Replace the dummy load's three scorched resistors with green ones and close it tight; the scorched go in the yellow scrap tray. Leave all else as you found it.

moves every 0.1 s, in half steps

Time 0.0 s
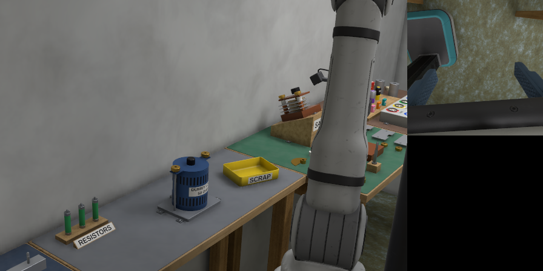C523 R584638562500600500545500589110e560534484

R500500500500500500460
R489502510500500500460
R469506526500502500460
R446510548500504500460
R424516565500506500460
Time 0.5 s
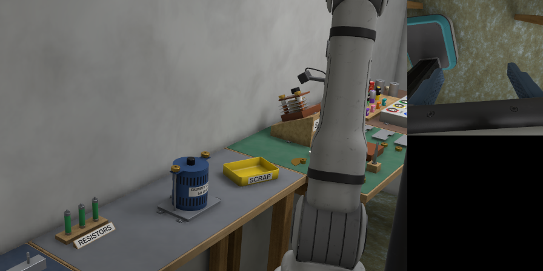C523 R576640570500600500547500588086e559536488

R411518574500508500460
R406518579500508500460
R404518581502506500462
R404520583502506502500
R404520583500508502500
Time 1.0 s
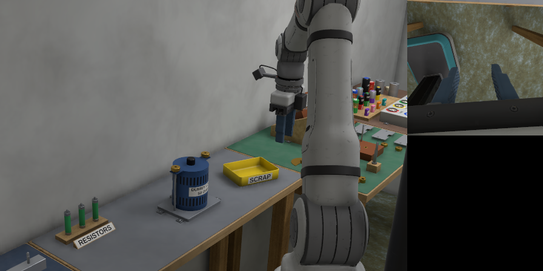C523 R550645591500600500553500585041e552543506

R404518583500508502500
R404518581502508500500
R404518581502508500500
R404520581500506502500
R404522583500506502500
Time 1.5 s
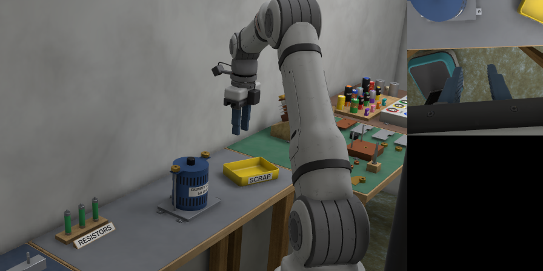C523 R524651614500600499559501581034e541558525

R408524581502508500500
R411528576502508500500
R431534560
R459540538500504502500
R482528517
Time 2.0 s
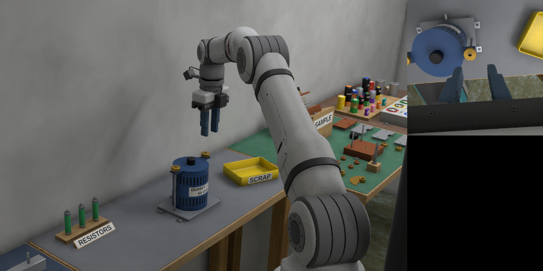C523 R506659629501600499563500578034e530581541

R497512504
hold
hold
R500498502
hold
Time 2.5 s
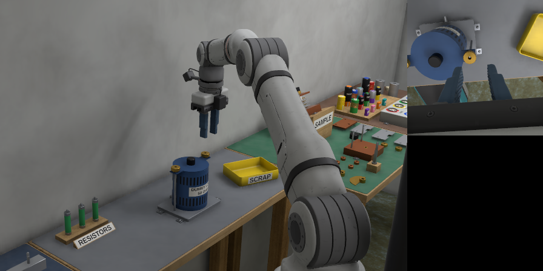C523 R506660630500600500563500578034e530582542

R500500500500504500500
R500502498500520500500
R498506498502542500500
R498512498502566500500
R497516496500584500500
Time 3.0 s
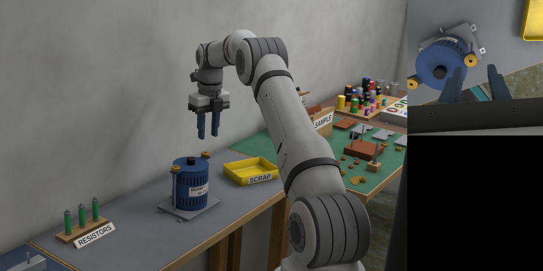C523 R505662629500600500588500548034e529582541

R495518495498594500500
R496516497500600500500
R496516497500600500500
R495518495500600502500
R497522496500600500500
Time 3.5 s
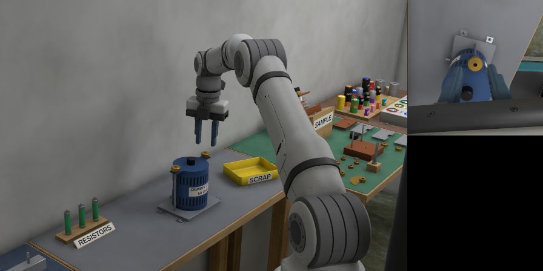C523 R504667628500600500591500458034e529583542

R498524498500594500500
R498526498502578500500
R500528498500558500500
R500526500500532500500
R500524502500512500480
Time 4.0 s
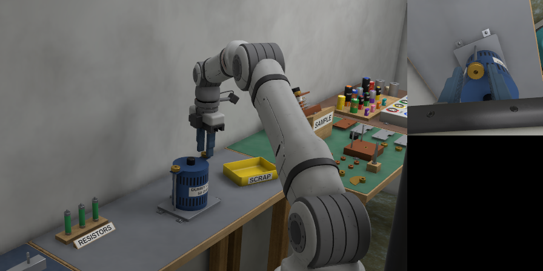C523 R504675628500600500556500417034e528585543

R500514500
hold
hold
hold
hold
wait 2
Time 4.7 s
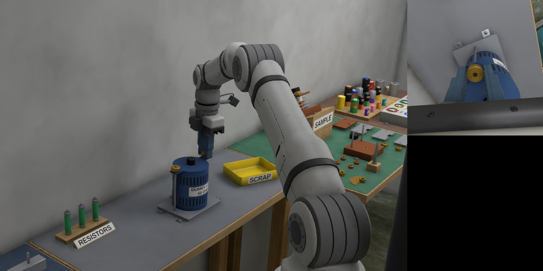C523 R504676628500600500555500417023e528586543

R500500502500454500500
R500500502500406500500
R498500502500388500500
R498500502500388500500
R498500502500388500500
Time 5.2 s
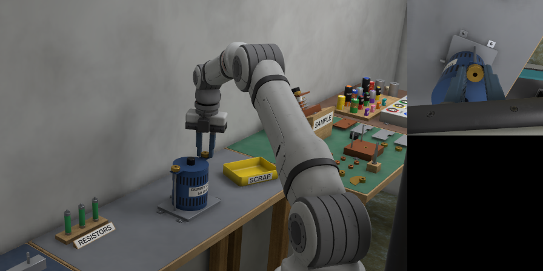C523 R504676628500600500599500487023e528586543

R498500502500388500500
R498500502500388500500
R498500502500388500500
R498500502500388500500
R498500502500388500500
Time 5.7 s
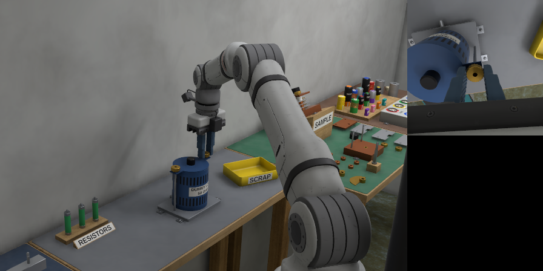C523 R504676628500600500569500572023e528586543

R498500502500388500500
R498500500500388500500
R498500500500388500500
R498500500500388500500
R498500500500388500500
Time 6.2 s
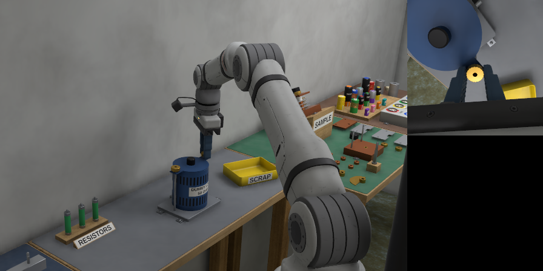C523 R504676628500600500472500596023e528585543

R498500500500388500500
R498500500500388500500
R498500500500388500500
R498500500500388500500
R498500500500396500500
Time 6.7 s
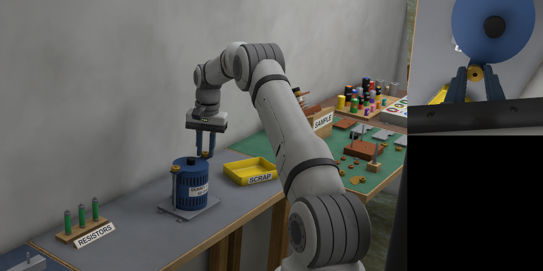C523 R504676628500600500401500515023e528585543

R498500500500434500500
R498500500500476500500
hold
hold
R498500500500550500510
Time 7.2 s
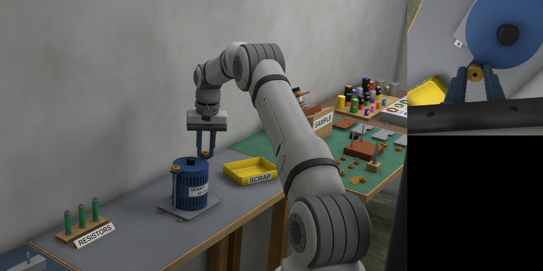C523 R504676628500600500400500500023e528586543

R498500500500600500509
R498500500500618500500
R500498500500620500500
R502498500500618500500
R502498500500618500500
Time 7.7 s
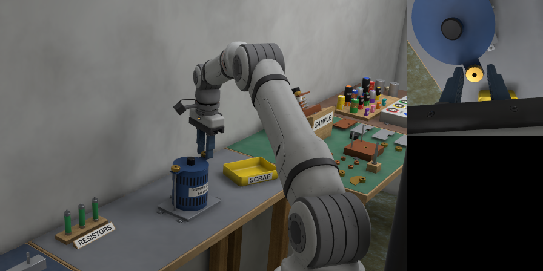C523 R504676628500600500454500589032e528585543

R500500500500620500500
R500500500500620500500
R500500500500618500500
R500500500500618500500
R500500500500618500500
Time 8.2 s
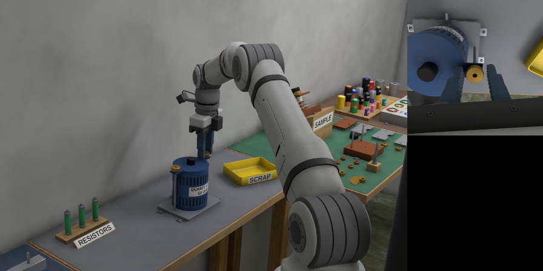C523 R504676628500600500560500580032e528586543

R500500500500620500500
R500500500500620502500
R500500498500618502500
R502498498500618500500
R500498500500620500500
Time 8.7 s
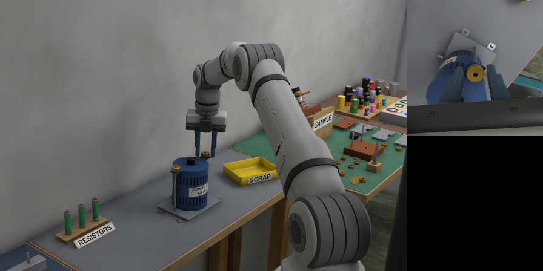C523 R504676628500600500598500480032e528586543

R500500500500620500500
R500500500500618500500
R500500500500618500500
R500500500500618502500
R500500500500618502500
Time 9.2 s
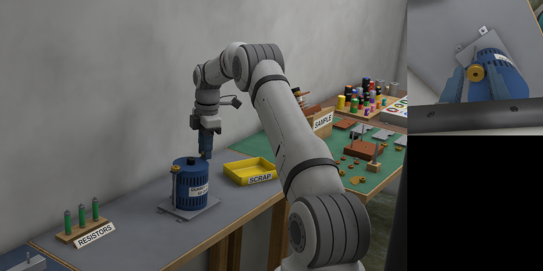C523 R504676628500600500525500403032e528586543

R500498500500620500500
R500498500500620500500
R500500500500618500500
R502500500500618500500
R500500500500610500484
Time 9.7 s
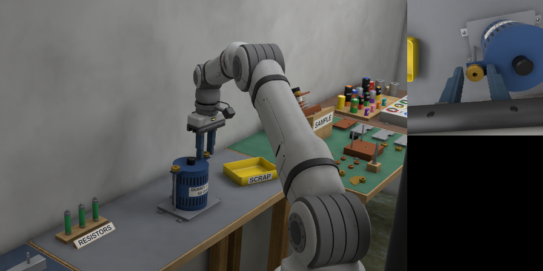C523 R504676628500600500424500435032e528586543

R500500500500566500500
R500498500500512500500
R500498500500452500500
R500498500500404500500
R500498500500384500500
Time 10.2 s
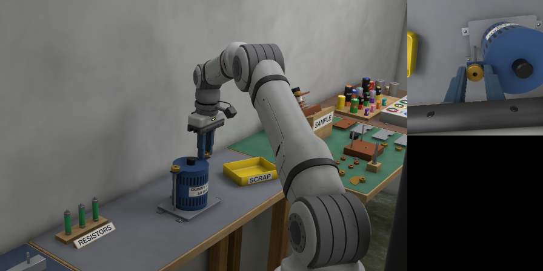C523 R504676628500600500446500416023e528586543

R500498500500382500490
R500498500500382500500
R500498500500382500500
R500498500500382500500
R500498502500382500500
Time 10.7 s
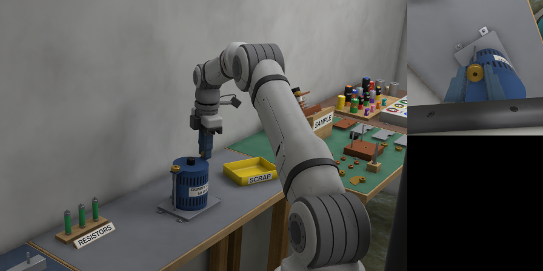C523 R504676628500600500552500414023e528586543

R500498502500380500500
R500498502500380500500
R500498502500382500500
R500498502500382500500
R498498502500382500500
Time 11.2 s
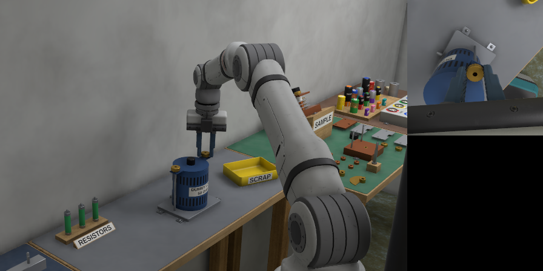C523 R504676627500600500600500509023e528586543

R498498502500382500500
R498498502500382500500
R498498502500382500500
R498498502500380500500
R496498503500380500500
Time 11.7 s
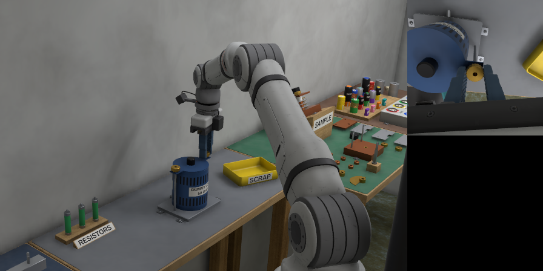C523 R504676628500600500535500594023e528586543

R496498503500382500500
R496498501500382500500
R496498501500382500500
R496498501500382500500
R496498501500382500500
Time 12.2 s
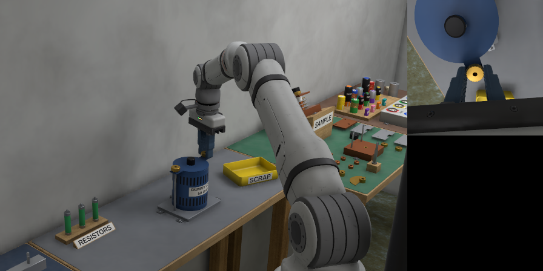C523 R504676628500600500440500580023e528585543

R498498500500380500500
R498498500498380500500
R498498498498390500500
R498498498500432500500
R498498498500476500500
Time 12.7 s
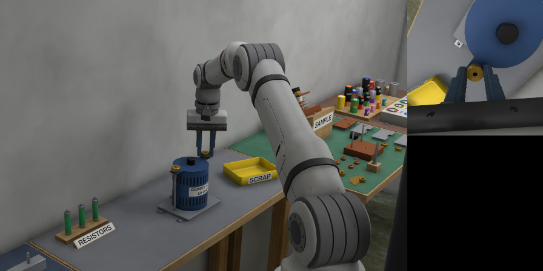C523 R504675628500600500400500496023e528585543

R498500498500496500500
hold
R498500498500508500510
R498500498500550500509
R500498500500596500500
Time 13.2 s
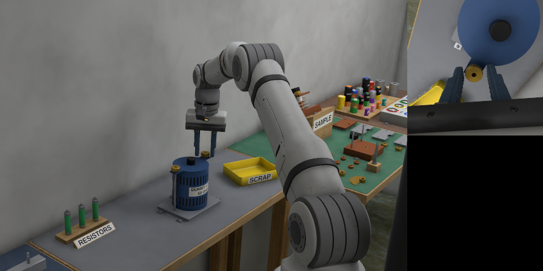C523 R503675628500600500402500520032e528586543

R502498500500616500500
R502500500500618500500
R500500500500618500500
R500500500500620500500
R500500500500620500500
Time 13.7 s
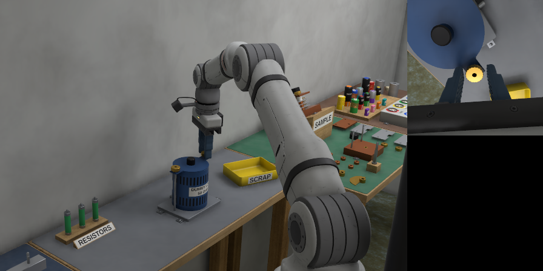C523 R504675628500600500465500594032e528586543

R500500500500618500500
R500500500500618500500
R500500500500620500500
R500500498500620500500
R500500498500618500500
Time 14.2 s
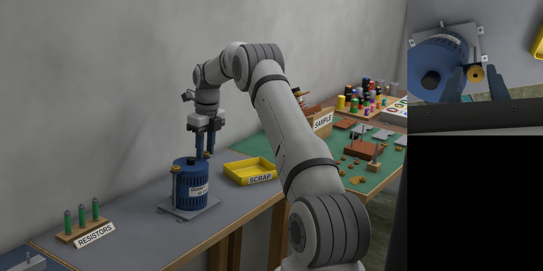C523 R504675628500600500569500572032e528586543

R500498500500618500500
R500498500500620500500
R500500500500620500500
R500500500500618502500
R500500500500618502500
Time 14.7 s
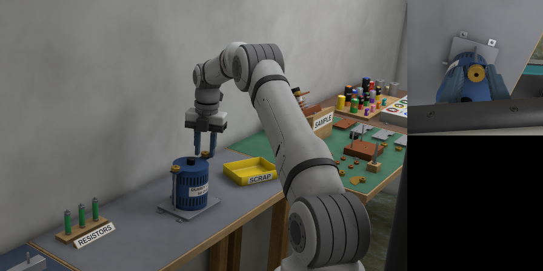C523 R504675628500600500591500459032e528586543

R502500500500618500500
R502500500500618500500
R500500500500620500500
R500498500500620500500
R500498500500618500500
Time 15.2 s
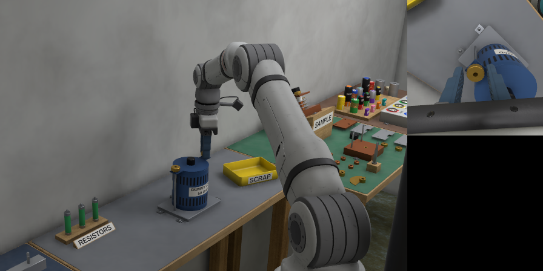C523 R504675628500600500502500400032e528586543

R500500500500618500500
R500500500500620500500
R500500500500620500500
R500500500502610500484
R500500500502566500500
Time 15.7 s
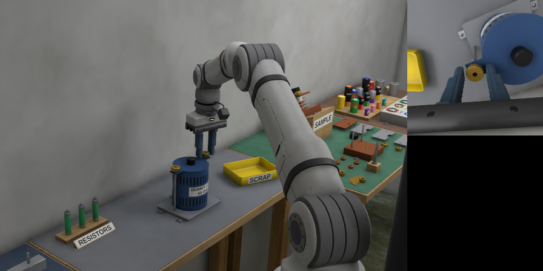C523 R504676628500600500415500448026e528586543

R500498500500510500500
R500498498500450500500
R500498500500404500500
R500498500500386500500
R500498500500382500490
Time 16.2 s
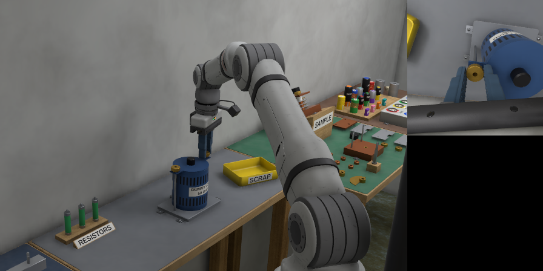C523 R504676628500600500466500406024e528585543

R500498500500382500500
R500498500500382500500
R500498500500382498500
R500498502500382498500
R500498502500380500500
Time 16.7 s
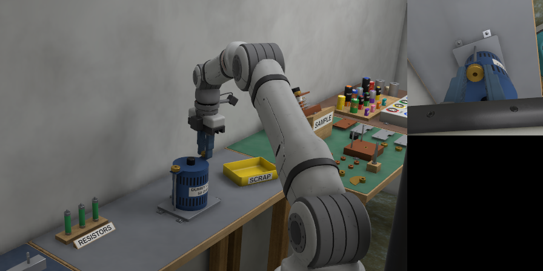C523 R504676628500600500569500428024e528585543

R500498502500380500500
R500498502500382500500
R500498502500382500500
R498498502500382500500
R498498502500382500500
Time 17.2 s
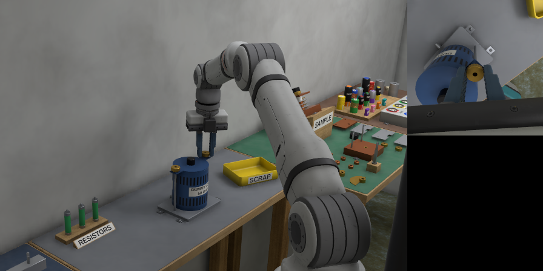C523 R504675627500600500595500531024e528585543

R498498502500382500500
R498498502500382500500
R498498502502380500500
R496498503502380500500
R496498503500382500500
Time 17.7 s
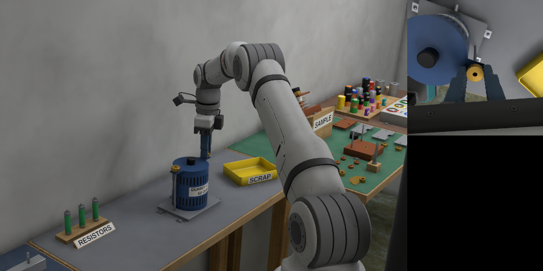C523 R504675628500600500514500599024e528586543

R496498501500382500500
R496498501500382500500
R496498501500382500500
R496498501500380500500
R498498500500380500500
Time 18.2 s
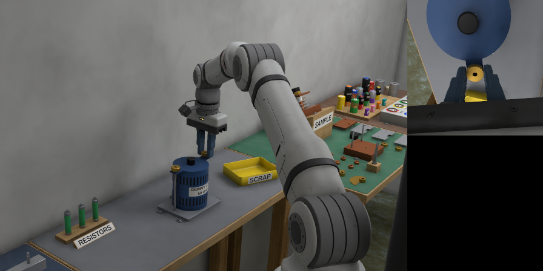C523 R504675628500600500424500565024e528586543

R498498498500382500500
R498498498500390500500
R498498498500430500500
hold
hold
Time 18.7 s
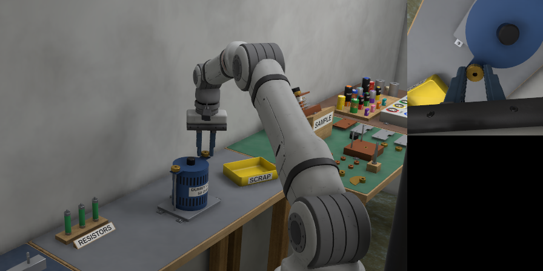C523 R504675628500600500400500495024e528585543

hold
R498498498500550500510
R498498498500600500508
R498498498500618502500
R502500500500620502500
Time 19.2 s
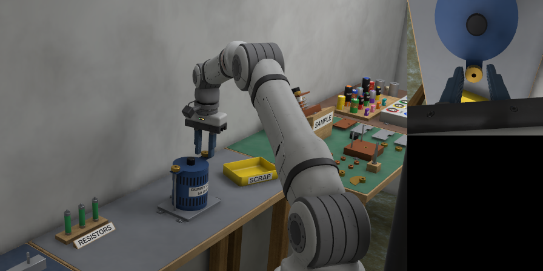C523 R504675628500600500420500560032e528585543

R502500500500620500500
R500500500500618500500
R500500500500618500500
R502500500500620500500
R500500500500620500500
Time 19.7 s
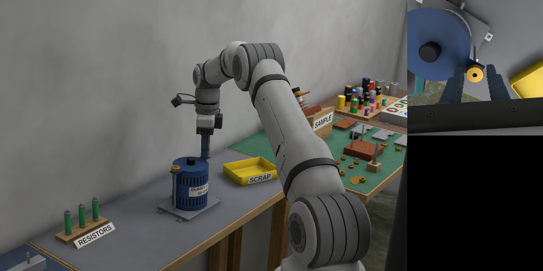C523 R504675628500600500520500598032e528585543

R500500500500618500500
R500500500500618502500
R500498500500620502500
R500498500500620500500
R500500500500618500500
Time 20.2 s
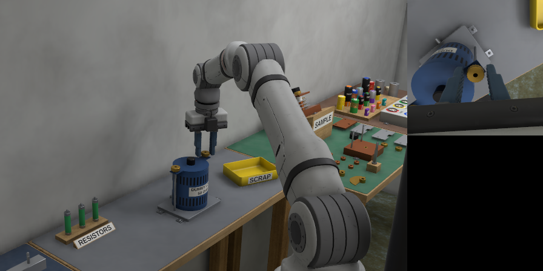C523 R504675628500600500597500524032e528585543

R500500500500618500500
R500498500500618500500
R500500500500618500500
R500500498500620502500
R502500498500620502500
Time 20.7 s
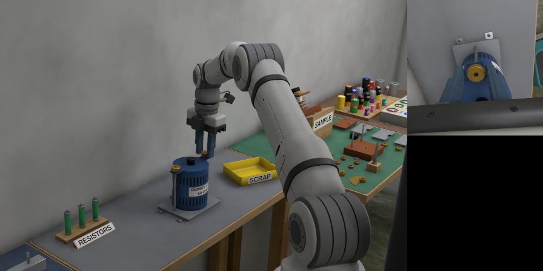C523 R504675628500600500564500423032e528585543

R502498500500618500500
R500500502500618500500
R498500500500620500500
R500500500500620500500
R500498500500618500500
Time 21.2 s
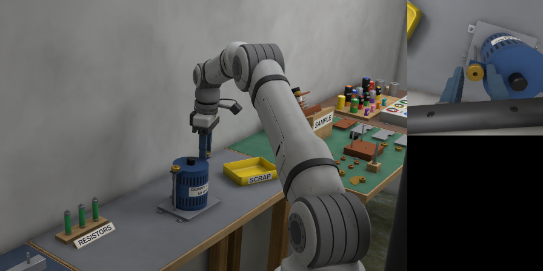C523 R504675628500600500459500409032e528586543

R500500500500618500500
R500500500500610500484
R500500500500566500500
R500500500502512500500
R500500498500450500500
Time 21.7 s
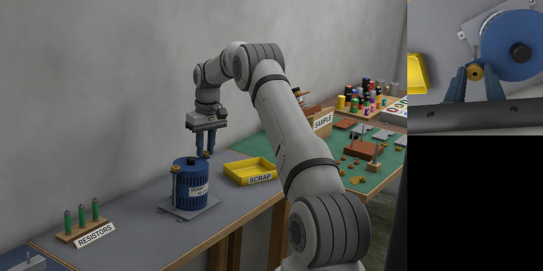C523 R504675628500600500417500444024e528585543

R500498498500404500500
R500498498500384500500
R502498500500382500500
R502498500500382500500
R502498500500382500500
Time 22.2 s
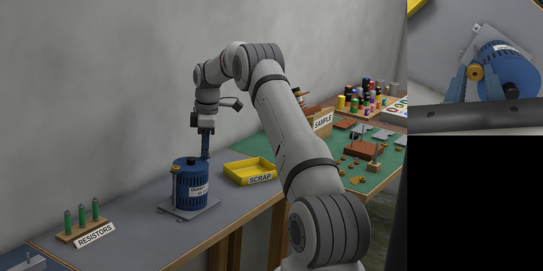C523 R504675628500600500510500400024e528585543

R502498502500382500500
R502498502500382500500
R502498502500382500500
R500498502502380500500
R501496504502380500500
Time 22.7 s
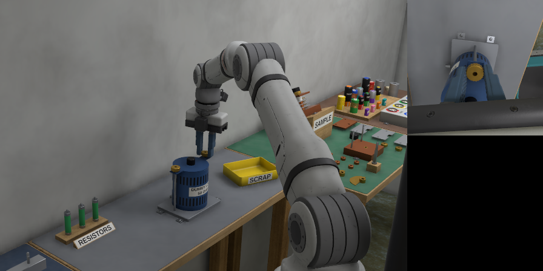C523 R504675627500600500594500466024e528585543

R501496504500382500500
R499496504500382500500
R499496504502382500500
R499496504502382500500
R499496504502382500500
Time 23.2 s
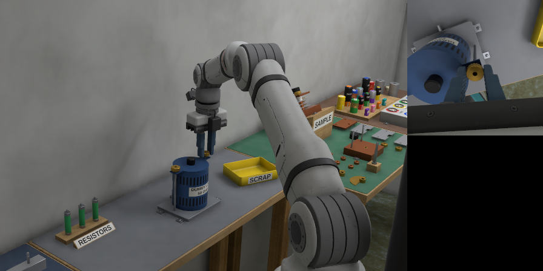C523 R504675627500600499580500560024e528585543

R496496503502382502500
R496496503500380502500
R496496503500380500500
R496494503500382500500
R496494501500382502500
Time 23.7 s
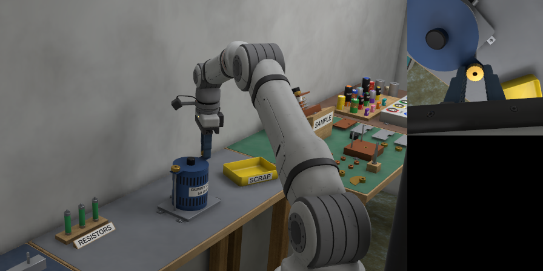C523 R504675628501600500481500598024e528585543

R496494501500382502500
R496494501500382500500
R496494499500380500500
R496494499500380500500
R498494498500390500500
